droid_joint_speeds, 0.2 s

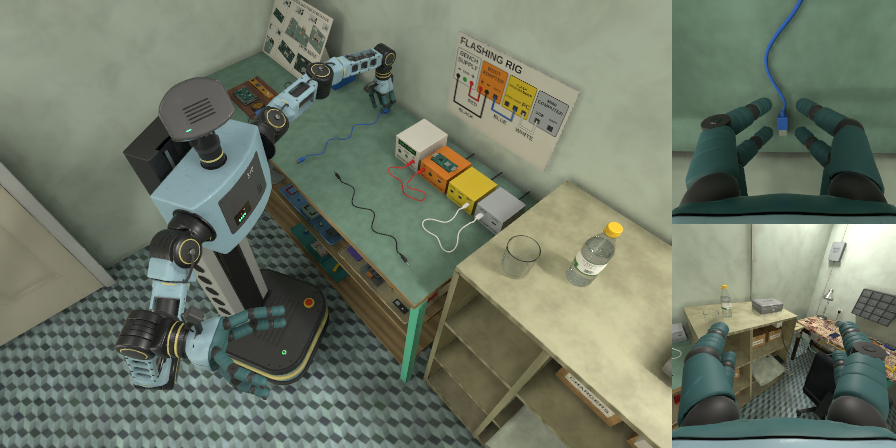R joints 20 56 44 121 -98 75 -100, 456 -410 472, 96 28 -7, 29 -94 18, 112, tips 19 -66 131, 19 66 131, -19 66 131, -19 -66 131. L joints 50 87 -65 31 102 -83 -88, 241 772 45, -1 -3 -100, -87 50 0, 24, tips 18 20 131, 19 -20 131, -19 -21 131, -19 21 131. Torso joints 655. Base. Camera 706 -590 1157, -29 53 -80, 92 39 -7

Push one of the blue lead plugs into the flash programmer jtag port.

[0.00, 0.00, 0.00, 0.00, 0.00, 0.00, 0.00, 0.00, 0.000, 0.000, 0.000, 0.000, 0.000, 0.000, 0.000, 0.000, 0.000, 0.000, 0.000, 0.000, -0.03, -0.01, -0.02, 0.00, 0.04, 0.03, 0.00, 0.78, 0.000, 0.000, 0.000, 0.000, 0.000, 0.000, 0.000, 0.000, 0.000, 0.000, 0.000, 0.000, 0.000, 0.000, 0.000, 0.00]
